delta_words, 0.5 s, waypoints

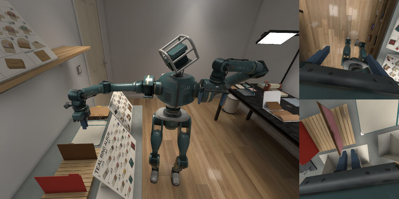R -377 548 622, 2 100 -2, -1 2 100, 12. L 346 379 642, 0 100 0, -99 0 11, 110. Base. Camera 1649, 1 50 87, 100 -2 0

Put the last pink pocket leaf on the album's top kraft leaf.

R left 46 down 52 near 56 tipaway 1 ccw 2 tipleft 1 L right 0 B500500500
